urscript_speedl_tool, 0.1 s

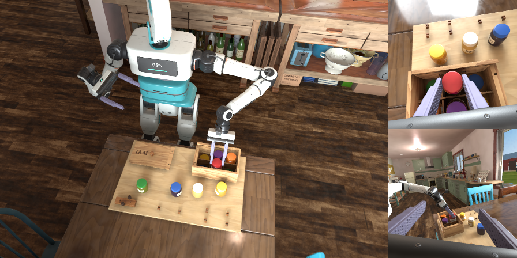R -282 949 944, 88 7 -47, -47 25 -85, 128. L 145 1211 747, -8 87 -49, -99 0 17, 47. Base. Camera 1325, 2 79 62, 100 -2 0

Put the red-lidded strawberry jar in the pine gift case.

speedl(in_tool([0.000, 0.000, 0.000, 0.00, 0.00, 0.00]), a=5) # right
rq_move(0) # right
speedl(in_tool([-0.045, 0.002, 0.064, 0.00, 0.00, 0.00]), a=5) # left
rq_move(181) # left
set_base([0.000, 0.000, 0.00])
